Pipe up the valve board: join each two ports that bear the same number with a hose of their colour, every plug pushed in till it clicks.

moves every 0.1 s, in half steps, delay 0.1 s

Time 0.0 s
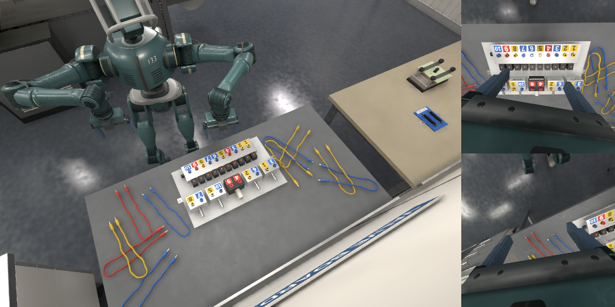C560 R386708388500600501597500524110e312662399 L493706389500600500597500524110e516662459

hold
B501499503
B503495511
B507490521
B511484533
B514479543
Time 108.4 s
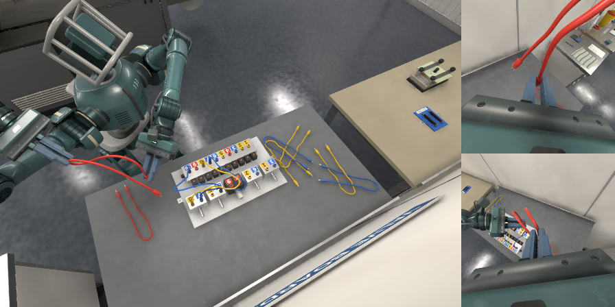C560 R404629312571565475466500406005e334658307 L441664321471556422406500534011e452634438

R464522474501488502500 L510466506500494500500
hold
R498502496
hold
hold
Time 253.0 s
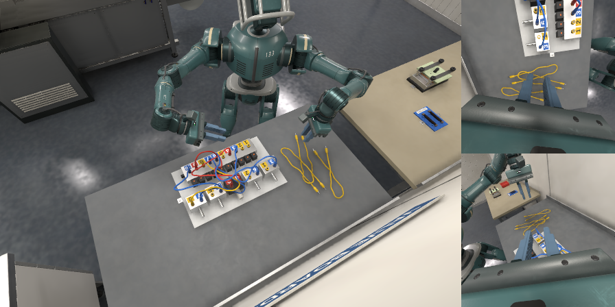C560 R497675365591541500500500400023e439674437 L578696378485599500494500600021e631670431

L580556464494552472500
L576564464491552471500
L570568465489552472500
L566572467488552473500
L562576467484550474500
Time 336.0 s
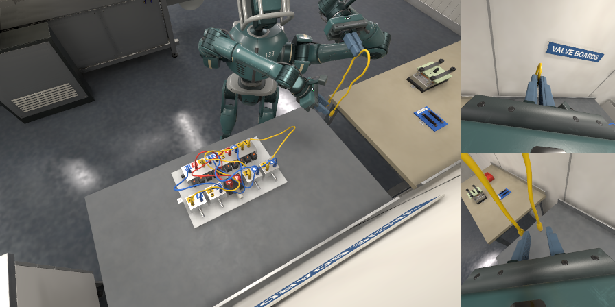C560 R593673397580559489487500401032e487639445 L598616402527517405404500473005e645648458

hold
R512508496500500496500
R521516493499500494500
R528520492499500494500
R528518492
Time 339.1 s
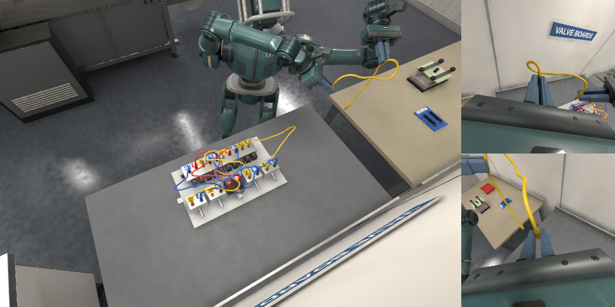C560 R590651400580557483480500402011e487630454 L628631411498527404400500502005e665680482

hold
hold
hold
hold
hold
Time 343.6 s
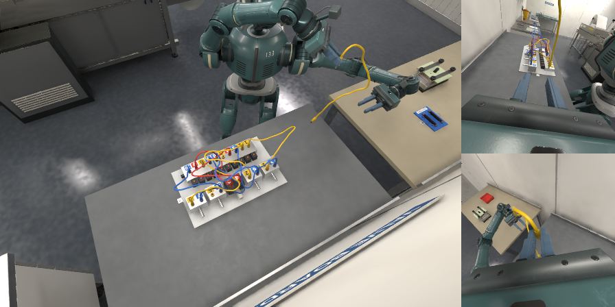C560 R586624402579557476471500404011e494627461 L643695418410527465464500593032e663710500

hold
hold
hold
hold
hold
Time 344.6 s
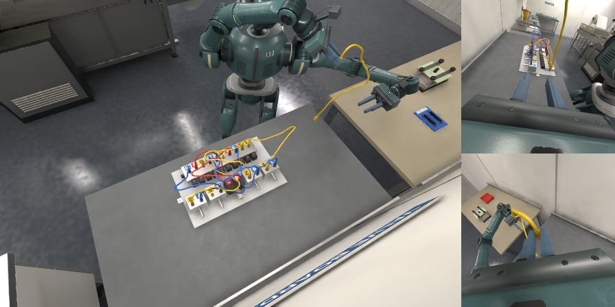C560 R586624402579557476471500404011e494627461 L643695418410527465464500593032e663710500

hold
hold
hold
hold
hold
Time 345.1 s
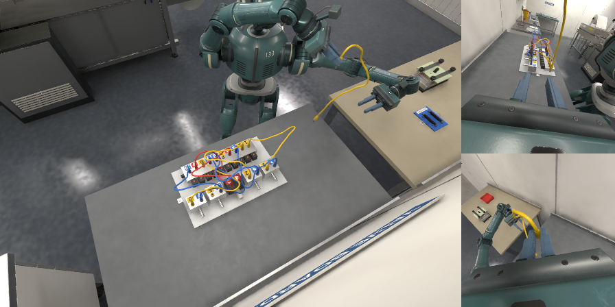C560 R586624402579557476471500404011e494627461 L643695418410527465464500593032e663710500

hold
hold
hold
hold
hold
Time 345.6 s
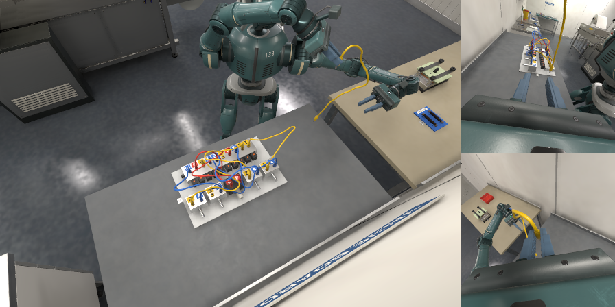C560 R586624402579557476471500404011e494627461 L643695418410527465464500593032e663710500

L500504500505500488500
L502506499510500476500
L503506501512500471500
L503506501512500471500
L503506501509500479500
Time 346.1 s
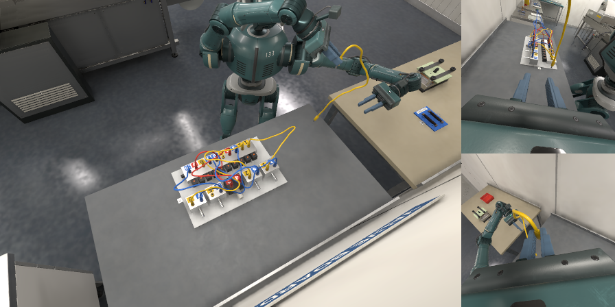C560 R586624402579557476471500404011e494627461 L643696418415541467464500593032e664707499

L501504502503500489500
hold
L500500500
hold
hold
L477510508498502505500
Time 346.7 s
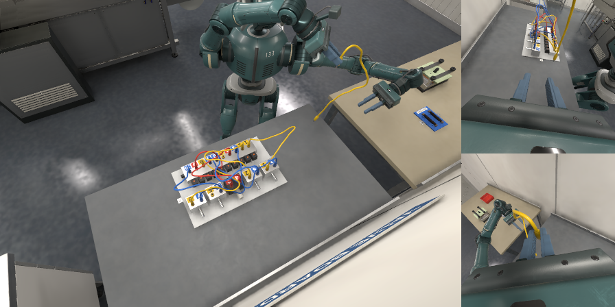C560 R586624402579557476471500404011e494627461 L643697419419550469464500593032e665705498

L451520515497504511500
L423534521495506516500e483550536
L401540523492506520500e476560540
L391544517492506520500e475554538
L396540508494506514500e480538526
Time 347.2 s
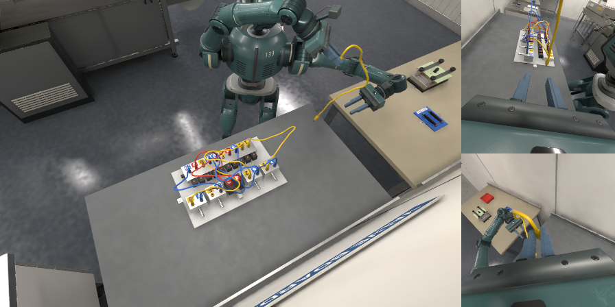C560 R586624402579557476471500404011e494627461 L628703422414541470467500595032e662714505

L415534498498504508500e489522513
L439524492
L466514491499500503500
L484506495
hold
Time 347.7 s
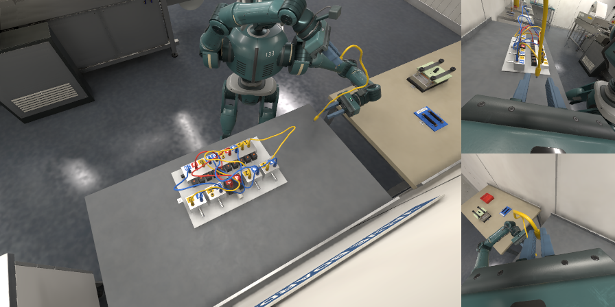C560 R586624401579557476471500404011e494627461 L609711422410533472470500595032e659719508

L499500498
hold
hold
L486504496
L472508490
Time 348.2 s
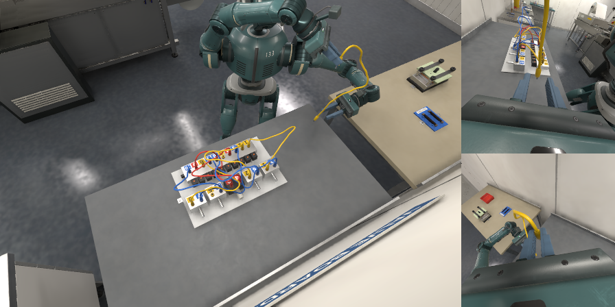C560 R586624402579557476471500404011e494627461 L607711422410533472470500595032e659718508

L462512488
L462512488e502498492
L473510492e500502491
L483506493
L492504498
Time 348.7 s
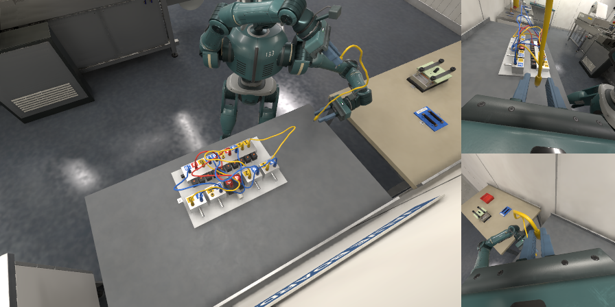C560 R586624402579557476471500404011e494626461 L600714419410533472470500595032e660718506

hold
L500500500
hold
L500500500500500500468
hold
hold
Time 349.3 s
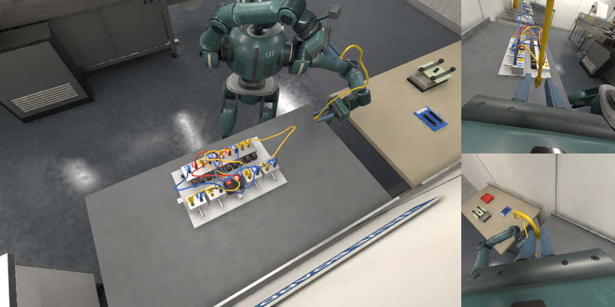C560 R586624402579557476471500404011e494626461 L599714419410533472470500595020e660717506

hold
hold
hold
R497502499 L496498497
R476510490500502500500 L482492483502498492500e518462483
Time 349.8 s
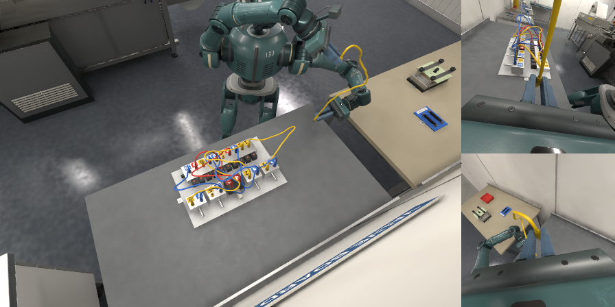C560 R586624402579557476471500404011e494626461 L599714419410533472470500595011e660717505

R452522478500506500500 L463486465506496481500e533416455
R422536464500510500500 L439476444510492472500e537374426
R400548456500514500500 L418468428512488467500
R388552451500514500500e404492506 L409464419513482468500
R387554449502514499500 L410462416511474474500
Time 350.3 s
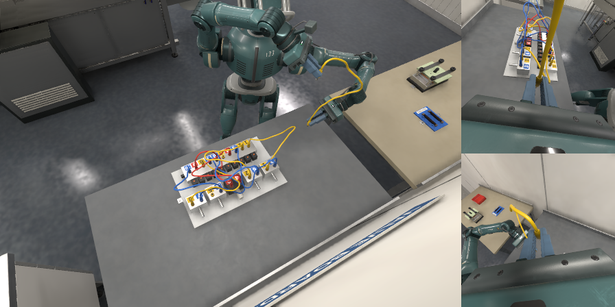C560 R569632394577557470464499407011e478623461 L585709406421553470464500593011e666695490

R392554451503514501500 L414458415510464481500
R393554453501514502500 L415456414507456487500
R396552453498514501500 L419456416502448495500
R401548455500514500500e439514505 L425458420498444501500
R410544459500512500500e450514504 L434458424493440504500
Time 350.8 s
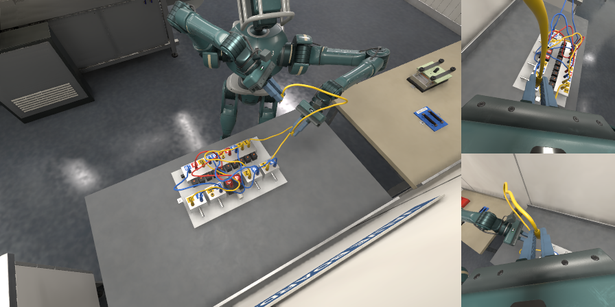C560 R541646381572557461452500412011e457626462 L563699385444565450433500574011e656666460

R419538464500510500500 L444462430489440506500e417438433
R422538464500510500500 L448464432487438509500e415466430
R413542460501512502500e450528495 L445460427482430509500e387462424
R400548456501514502500e443538492 L439454424477422508500e350448426
R388552451500514500500e444540493 L445460439478430505500e352456443
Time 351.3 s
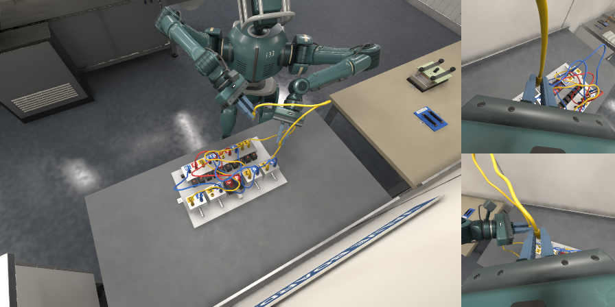C560 R515659370567557453442500418011e441633461 L546688364484554418402500520011e623646438

R388554451500514500500e445548491 L462472459481450503500
R392552451500514500500 L489484479489472501500
R394552450500516500500
R392556451500516500500e459554490
R392558451500514500500
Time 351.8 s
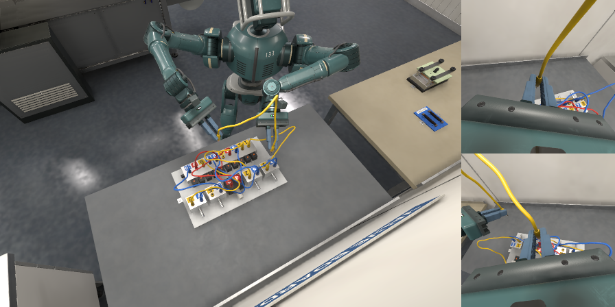C560 R486673357560557444432500426011e428646459 L541684358504547412400500496011e607643433

R407574450500512500500
R432590453498512501500 L499500498
R467606459
R496616466500506500500 L500500500
R518620470
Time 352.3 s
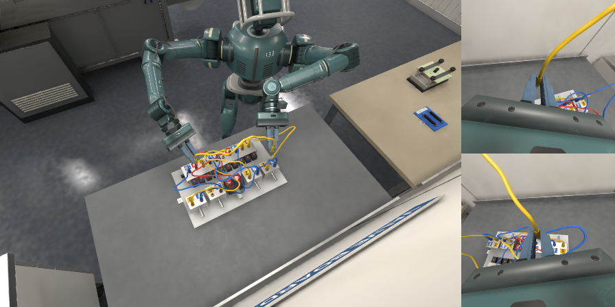C560 R472698346555557440426500432011e424661453 L541684358504547412400500496011e607643433

R530618475e514550463
R531614477e517554464
R529614478e520560465
R529610478e522566465
R529602478e526566468
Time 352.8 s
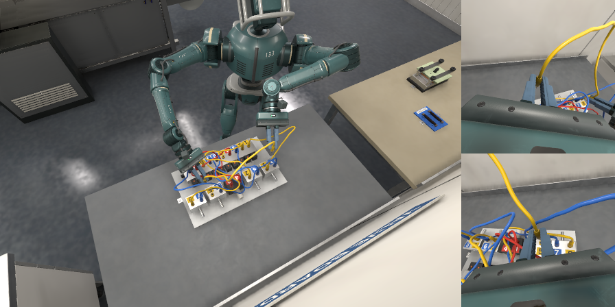C560 R479728340555557440426500432011e429676443 L541684358504547412400500496011e607643433

R523580483e524554473
R515556490e517540484
R506532494e510520493
hold
R500506500
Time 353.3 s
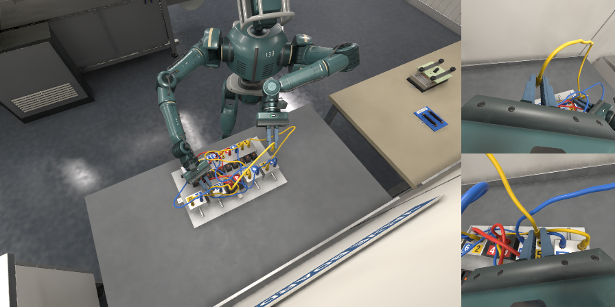C560 R483741338555557439426500433011e432685440 L541684358504547412400500496011e607643433

R500502500
hold
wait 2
R502506504
R504512507501500502500
R504520507
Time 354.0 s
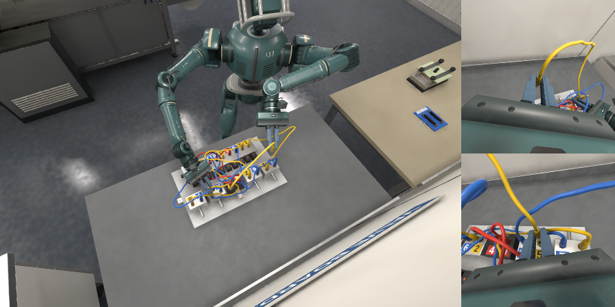C560 R483742338555557439426499433011e432685440 L541684358504547412400500496011e607643433

R502524504
R500524500
R499524498
R500526500
R500532500501500502500
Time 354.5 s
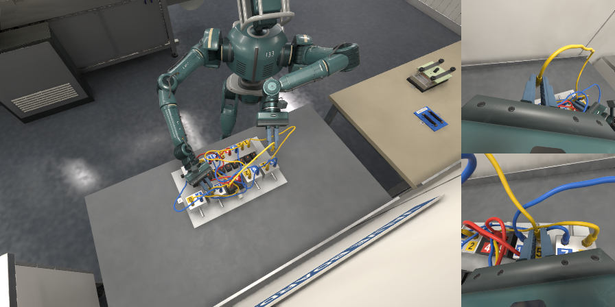C560 R483746339555557439426499433011e432688439 L541684359504547412400500496011e607643433

R500540500505500504500
R499544498
R499550498507500505500
R499554498
R501552497
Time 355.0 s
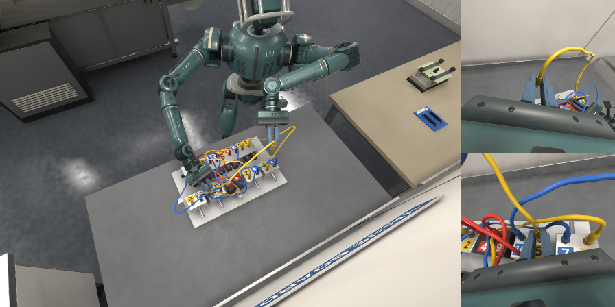C560 R483749339555557438426499433011e433691439 L541684359504546412400500496011e607643433

R499556498
R499544498
R499528498507498505500
R500514500505498504500
R500504500503500501500
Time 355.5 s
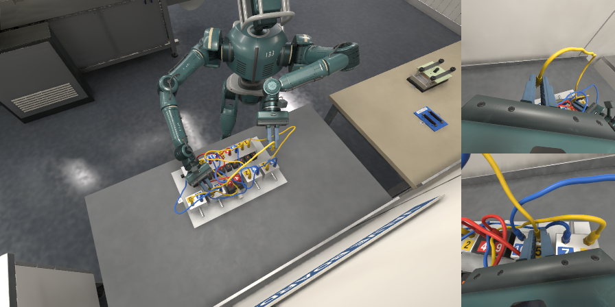C560 R483749339555557439426499433011e432690439 L541684359504547412400500496011e607644433

R500500500
hold
hold
R500502500501500502512 L480498513500496500500
R498502501 L457498530500490500500
R492496506502500499500 L429498549500484500500
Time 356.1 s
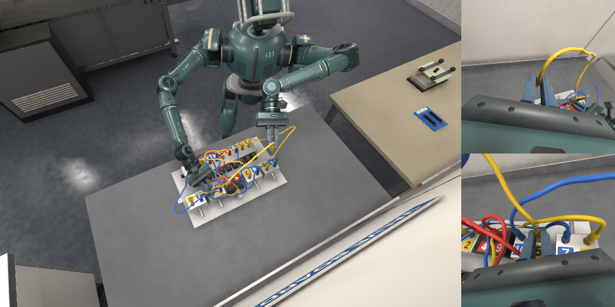C560 R484749339555557439426499433014e432690439 L540684359505547412400500495011e606643433

R483484516 L410496561500480500500e389478500
R475468525503500501500 L401496569500478500500e375482508
R469454528507500505500 L397496571500478500500e372492514
R467438527512500510500 L402500571500478500500e373506520
R466420525515498515500 L404508567500478500500e375518526
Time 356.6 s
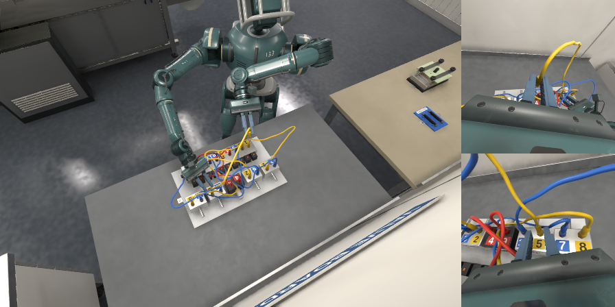C560 R479742344554561442426500432023e427679444 L515683376522547414403500475011e572640435

R463406529517496518500 L413536562500482500500e386532524
R459396529518492517500e494436523 L426566553500484500500e403552513
R454394529517488516500e492456523 L455592531498490501500e435568489
R447394528516486517500 L478610514e464578471
R448390526515486515500 L495620503e480574470
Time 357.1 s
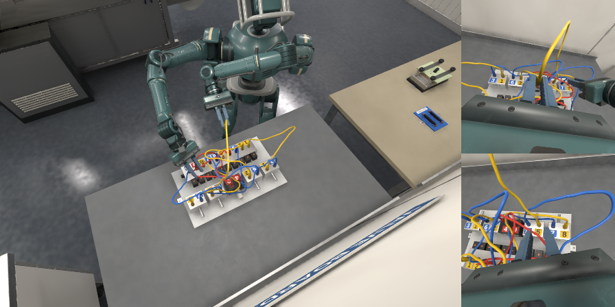C560 R469719350548574453430500429023e426665449 L497694389533547418407500462011e552650438

R453388523511486512500 L499620503e482572475
R462384502501490502500 L500616500e488586473
R478388476489494488500 L500614500e491604471
R496404446479500473500 L501616497e500610475
R513426427469506462500 L500610500e499608485
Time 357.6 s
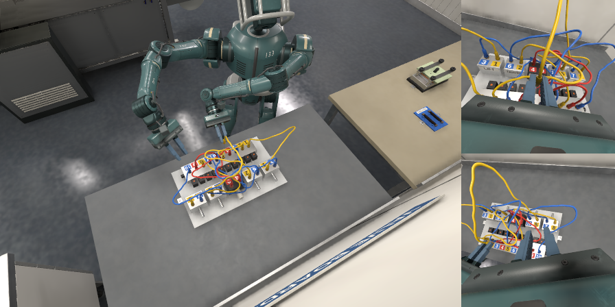C560 R458689352548578460437500423023e431657449 L497725389533546418407500462011e548672430

R522448422465510460500 L499590503
R522460427466512462500 L498566505500498500500e498576501
R518474445473508471500 L498536505e504554500
R512484464482506480500 L499516503e504530500
R507492483
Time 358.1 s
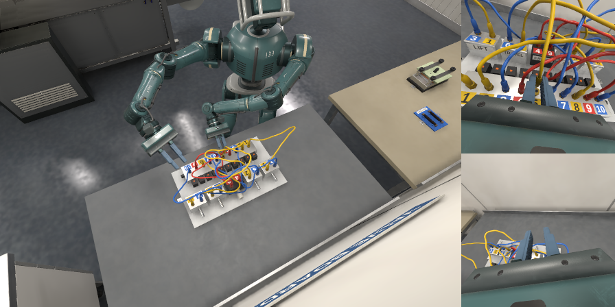C560 R462676335565546439432500427023e436665442 L496746390534546418408500461011e547694429

R502498495496502497500
R499500498
hold
hold
hold
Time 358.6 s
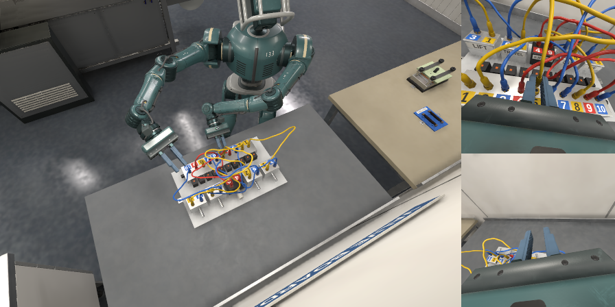C560 R463675332565541436430500428023e436666441 L496746390534546418408500462011e547695429

L495504498502500499500e499516503
L492510498e500534504
L495514498501500497500e503536505
L499514498
L502516499
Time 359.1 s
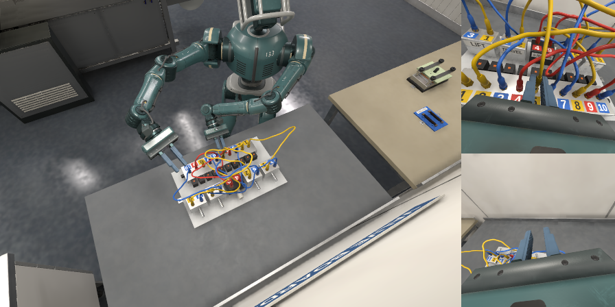C560 R463675332565541436430500428023e436666441 L495748390534547419408501462011e547700429

L500518500
L500522500501500502500e504520503
L500530500e505524504
L502536499505500502500e506524503
L502538499507500501500
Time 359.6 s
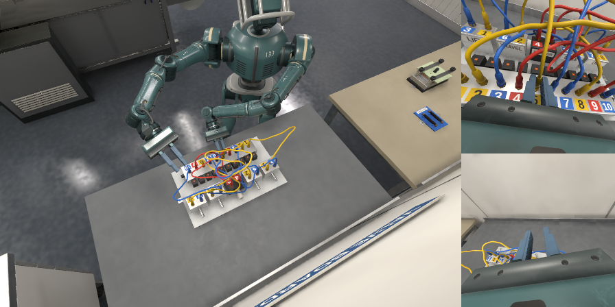C560 R463674333565541436430499428023e436666441 L495752390534545418408500462011e547704431

L502542499510500502500
L502542499
L502544499
L502546499
L502536499
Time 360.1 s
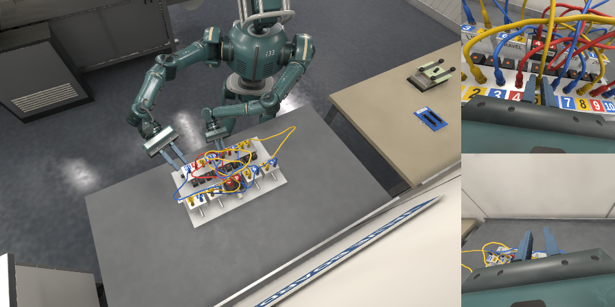C560 R463674333565541436430499428023e436666441 L495753390535544417408500461011e547705431

L502524499513502502500
L503510501510502502500
L503498501507500501500
L501496502
hold
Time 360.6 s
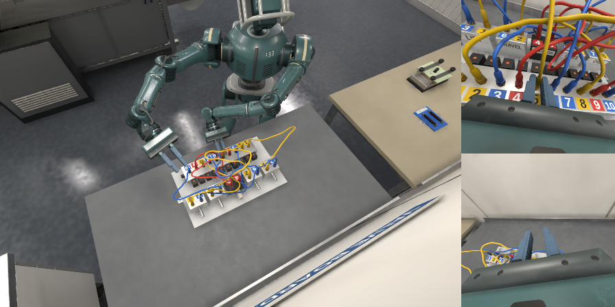C560 R463675332565541436430500428023e436666441 L495753390534546418408501462011e547705430

hold
R501500502500500500509 L501498502500500500512
R501500502 L500498504
L498492513e501508502
L491484521501500502500e502514504
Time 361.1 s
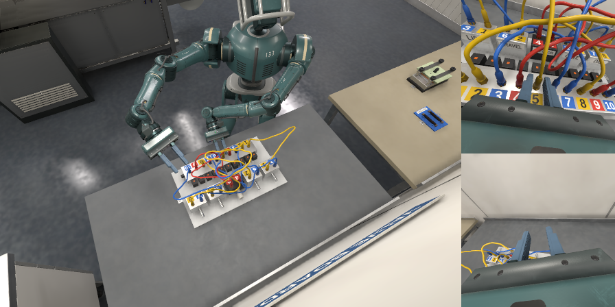C560 R463675333565541436430500428032e436666441 L495753390534546418408501462023e548705430

L489468526505500504500e502502499
L489450526509500504500e503480494
L493428517514500506500e503442485
L495412507520500508500e506408481
Re500500500 L497394504523500508500e511384483
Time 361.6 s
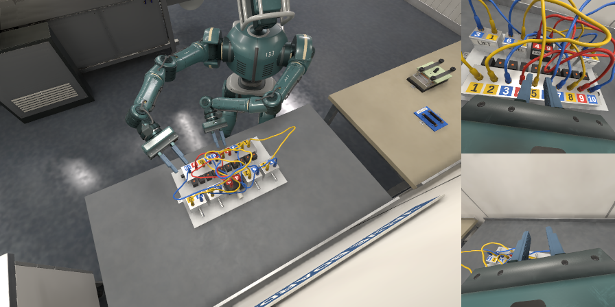C560 R463675333565541436430500428032e436666441 L493740396532554422407500462023e548701429

L499384503524500510500e514372492
L501378502523500508500e516368505
R502500504 L501376502521500509500e517368518
R504502520504506503500 L503378501520500508500e520380528
R508502541505510504500 L506380499520502508500e521396532
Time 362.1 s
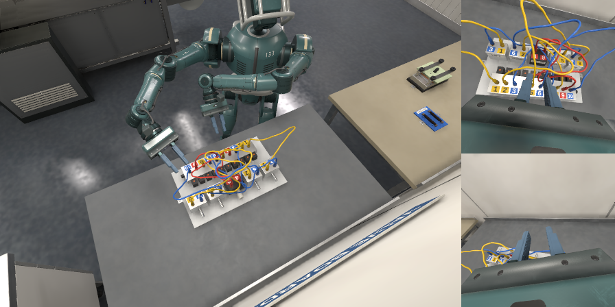C560 R463675333565541436430500428032e435666441 L493709396527571435407500462023e552668428

R514502565506514508500 L523396497516508505500e543422518
R519506578509518509500 L543414491511516503500e567438503
R525508589512520510500 L566432483505524502500e593444496
R529510602514522509500e467440590 L590452477498532501500e627456487
R530510611516524509500e475446590 L612470472493538499500
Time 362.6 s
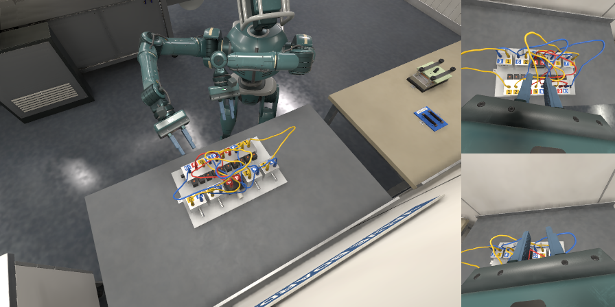C560 R467676352551550430420499440032e421654460 L503685394516578440403500475023e566647432

R532510615516526509500e482454585 L621482472491542500500
R529510614516526509500e488464575 L623488471491544500500
R527510610515524508500e487478561 L623490471490544498500e671542506
R524510596515522508500e487494543 L621490472490542498500
R516506568512516505500e489504522 L621488472489542501500
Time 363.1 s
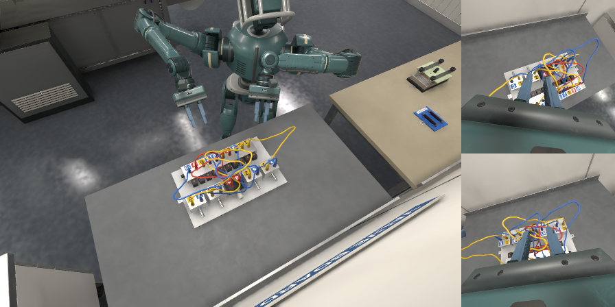C560 R475677381532562428409500459032e416644482 L534681387490573432401500514023e609648430

R510504540508510502500e493508508 L619488473490542503500
R505502518e496506502 L616490475490540503500
L602490479492536502500
R500502500503500501500 L576492485494526501500
L544496490496516502500
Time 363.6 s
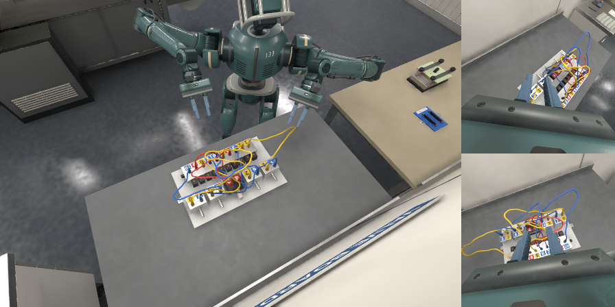C560 R477678388526565429406500465032e414645485 L563678381465567434412500547023e645665445

L518498495
hold
L500500500
hold
hold
